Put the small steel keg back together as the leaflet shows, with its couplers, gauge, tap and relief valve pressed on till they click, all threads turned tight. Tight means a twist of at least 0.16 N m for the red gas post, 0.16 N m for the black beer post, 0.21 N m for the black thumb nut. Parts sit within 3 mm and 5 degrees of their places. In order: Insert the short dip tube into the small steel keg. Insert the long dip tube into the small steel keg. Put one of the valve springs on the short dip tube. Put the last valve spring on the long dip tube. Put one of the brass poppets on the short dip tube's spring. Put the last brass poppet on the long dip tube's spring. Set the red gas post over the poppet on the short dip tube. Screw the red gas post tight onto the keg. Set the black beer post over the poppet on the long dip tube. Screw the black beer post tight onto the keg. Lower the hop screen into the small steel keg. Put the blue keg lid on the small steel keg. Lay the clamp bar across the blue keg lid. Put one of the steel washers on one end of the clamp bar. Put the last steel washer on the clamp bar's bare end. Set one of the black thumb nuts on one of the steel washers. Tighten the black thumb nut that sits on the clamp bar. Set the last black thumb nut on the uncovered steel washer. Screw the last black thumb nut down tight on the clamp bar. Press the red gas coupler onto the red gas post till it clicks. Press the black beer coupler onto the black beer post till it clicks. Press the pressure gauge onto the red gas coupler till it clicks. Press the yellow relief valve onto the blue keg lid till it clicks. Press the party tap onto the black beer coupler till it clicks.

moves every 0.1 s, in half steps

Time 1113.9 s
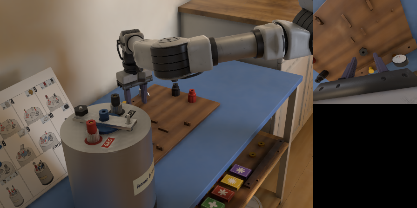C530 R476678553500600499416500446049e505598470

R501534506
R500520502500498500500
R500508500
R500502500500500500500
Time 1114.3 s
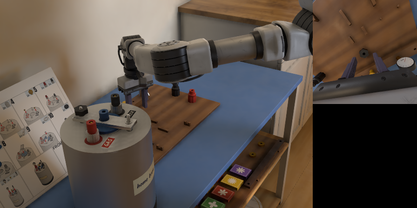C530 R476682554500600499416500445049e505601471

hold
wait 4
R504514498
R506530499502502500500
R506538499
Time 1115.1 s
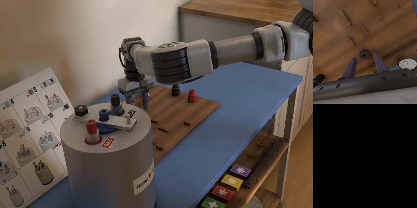C530 R477685554500600500416500446049e506602471

R502534498
R502524500
R500514500
R500508500
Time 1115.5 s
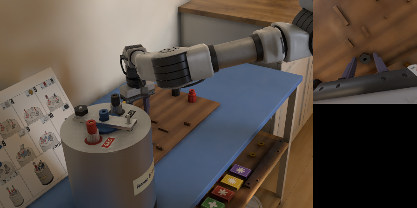C530 R477690553500600500416500446049e506605471

hold
hold
hold
R500500500500500498460
R500500500500500498460
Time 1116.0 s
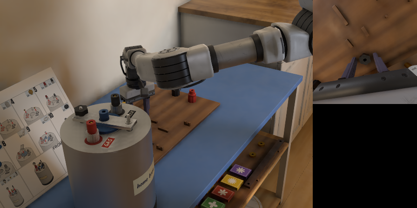C530 R477690553500600500416500446049e506605471

R500500500500500500460
hold
R500500500500500500464
hold
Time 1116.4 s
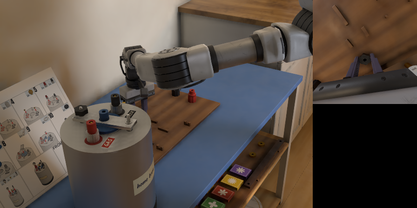C530 R477691553500600500416501446032e506605471

hold
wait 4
R500480498500498500500
R500456496500496500500
R499430490500488500500
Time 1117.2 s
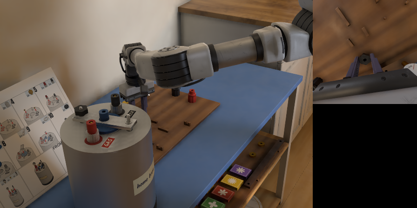C530 R477686553500600501416501445032e506603470

R500420480500478500500
R501430472500468500500
R502446468498462500500
R502456466498460500500
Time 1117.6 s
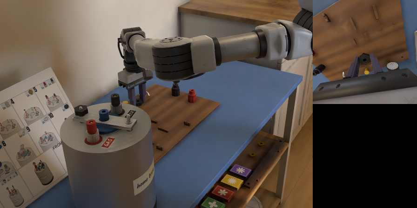C530 R477672548500600500430500429032e506595463

R500456466500460500500e508482467
R500456466500462500500e510482465
R502458466500462498500e508482465
R500456466500460498500
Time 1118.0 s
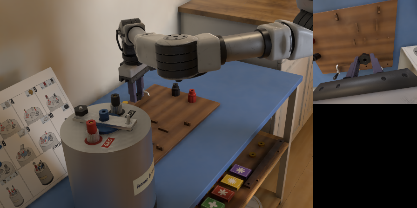C530 R478663541500600501452501412032e508591456

R500458466500460500500
R502458468498462500500
R502458466498462500500
R502456466500460500500
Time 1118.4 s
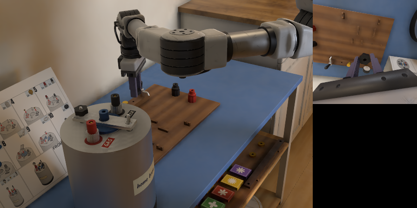C530 R478654534500600500479500402032e511586450

R500456466500460500500
R500456466500460500500
R500458466500462498500
R502458466500462498500
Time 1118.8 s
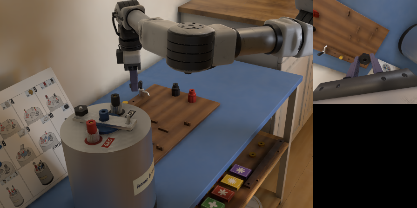C530 R478645527500600501507501400032e514580443

R502458466500460500500
R502456466498460500500
R500456466498462500500
R500456466500462500500
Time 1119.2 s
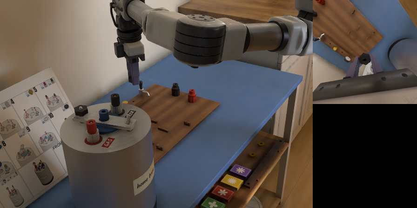C530 R478636520500600500535500406032e518574438

R500458466500460500500e521480476
R502458466500460500500
R502458466500462500500
R502456468500462500500
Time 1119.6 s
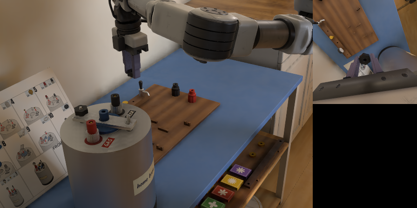C530 R478627513500600501560501420032e523569433

R500456466500460498500
R500458466500460498500
R500458464498460500500
R500462462498462500500
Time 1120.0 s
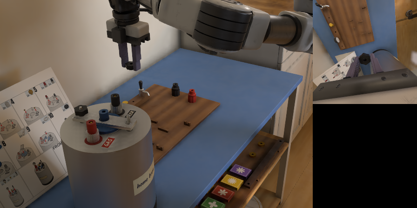C530 R478618505500600501580500440032e528563429

R501464458500462500500
R502472452500460500500
R502476446500460500500
R503482440500462500500
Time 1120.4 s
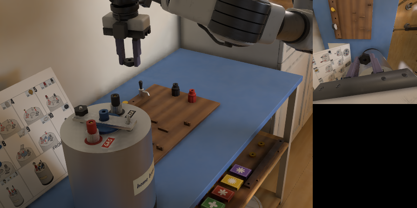C530 R478612496500600501594501465032e535559424

R502486434500462500500e538494468
R502492428498460500500
R503498424498460500500
R503500422500462500500
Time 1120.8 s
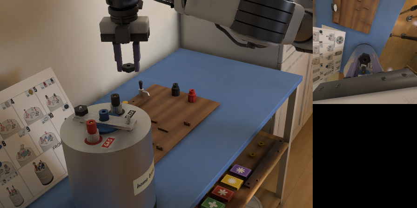C530 R478610481499600500600501493032e544557417

R503500422500462500500
R503500420500460500500
R503500420498460500500
R501500420498462500500
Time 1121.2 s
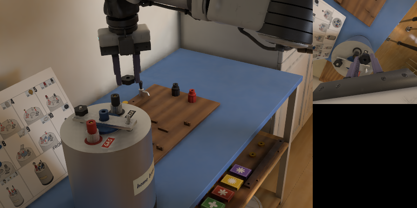C530 R479610464499600500598501521032e553556412

R501500422500462500500
R502500428500464500500
R503502436500468500500e530504485
R502514452498476500500e520510486
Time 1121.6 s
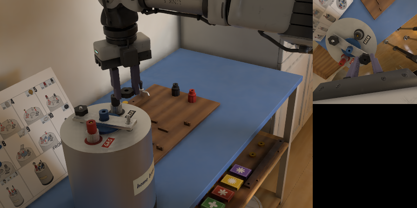C530 R479610449499600500589500545032e560556408

R500526466498482500500
R500526482
R501522492
R500510498500500502500
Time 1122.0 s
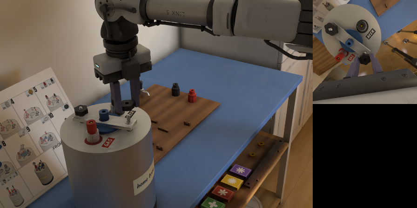C530 R479615444500600499585501552032e562558407

R500504500
hold
hold
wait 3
R500502500502500500500
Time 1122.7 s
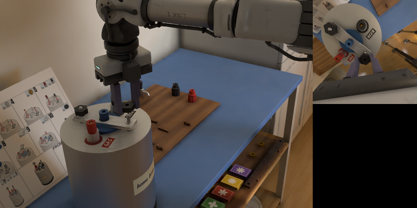C530 R479616444499600499585501553032e562558406

R500506500
R500510500
R500512502
R500512502
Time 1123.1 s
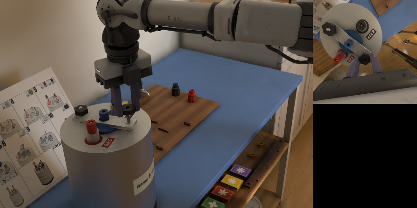C530 R479618445499600500585501552032e562559406

R502512500
R502512498
R500500500
hold
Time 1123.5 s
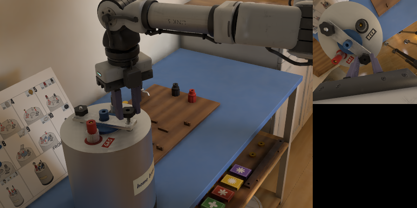C530 R479618444499600500585501553032e562560406

hold
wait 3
R500500500500502500500
R500500500502518500500
R500502500500538500500
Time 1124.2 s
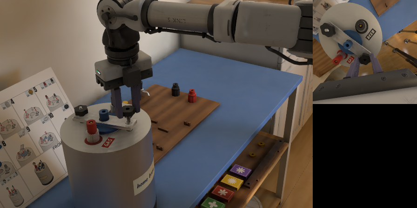C530 R479618445499600501587501548032e562560406

R500504500500548500500
R500504500500542500500
R500504500500508500500
R500504500500474500500
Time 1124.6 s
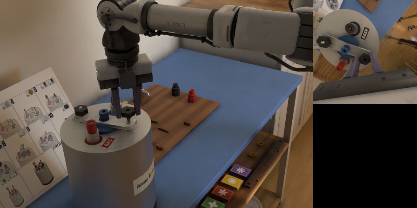C530 R479619444499600501596501527032e562562405

R500504500500456500500
R500504500500454500500
R500502500500470500500
hold
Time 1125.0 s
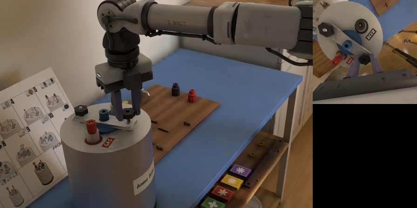C530 R479620444499600500585501552032e562560406

hold
R500500500
R500504500
R500510500
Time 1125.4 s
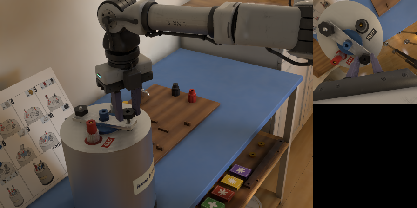C530 R479620444499600501585501553032e562560406

R500512500
R500510500
hold
R500500500
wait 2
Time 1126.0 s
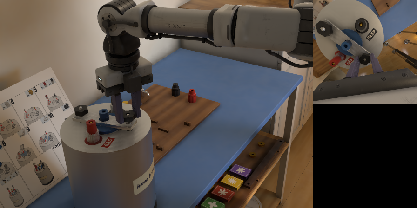C530 R479622444499600501585501553032e562561405

hold
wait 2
R500500502500542500500
R500500502500586500500
R500500502500608500500
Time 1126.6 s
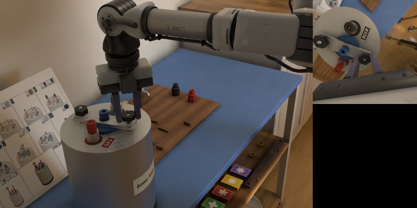C530 R479622444499600501599501517032e562563405

R500500502500610502500
R500500502500610502500
R500500502500608502500
R500500502500608502500
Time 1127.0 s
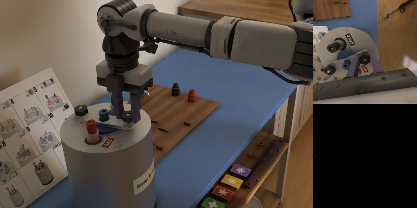C530 R479622444499600501582501443032e561568403

R500500502500610502500
R500500502500610502500
R500500502500610502500
R500500502500608502500e499530494
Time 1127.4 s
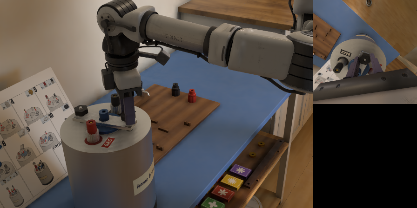C530 R479622444499600500518500402032e560572403

R500500502500608502500
R500500502500610502500
R500500500500610502500
R500500500500608502500
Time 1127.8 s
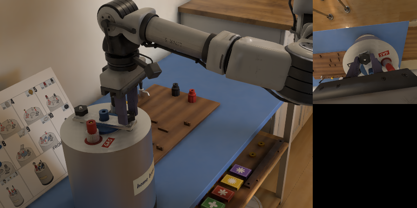C530 R479622444499600500444500417032e559577402

R500500500500608502500
R500500500500608502500
R500500500500610502500e504488500
R500500500500610502500
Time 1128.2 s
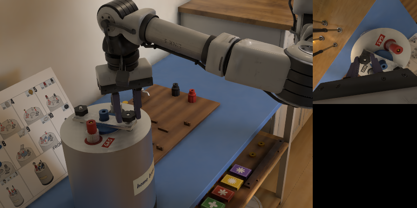C530 R479622444499600501402499481032e559578402

R500500500500608502500
R500500500500608502500
R500500500500608502500
R500500500500608502500e504486500
